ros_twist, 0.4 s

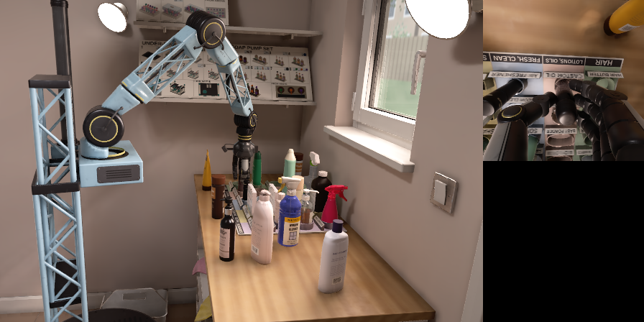R 673 169 103, 1 6 -100, 23 97 6, 30, tips 0 -25 175, 30 18 177, 0 28 179, -30 18 177. Camera -28 -1454 644, 38 89 -25, 92 -38 4

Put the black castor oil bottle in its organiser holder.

twist: {linear: {x: -0.001, y: 0.001, z: -0.023}, angular: {x: 0.00, y: 0.00, z: 0.00}}
gripper: {position: 0.015}
thumb: {thumb_x: 0.000, thumb_y: 0.000, thumb_z: 0.000}
index: {index_x: 0.000, index_y: 0.000, index_z: 0.000}
middle: {middle_x: 0.000, middle_y: 0.000, middle_z: 0.000}
ring: {ring_x: 0.000, ring_y: 0.000, ring_z: 0.000}
